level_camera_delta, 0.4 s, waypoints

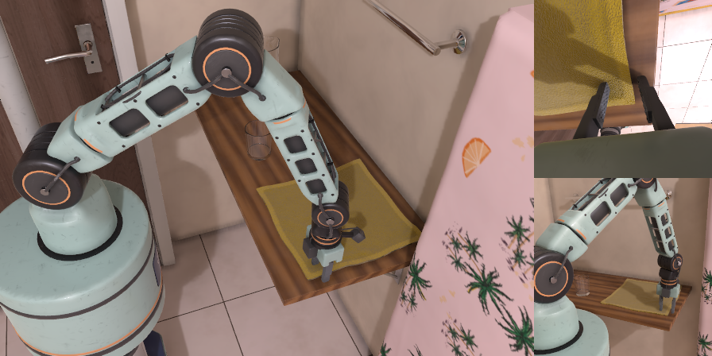R 122 938 713, -2 100 4, 39 4 -92, 40. Camera 939, 0 67 74, 100 0 0

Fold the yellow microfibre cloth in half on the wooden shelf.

R496508508499500500477
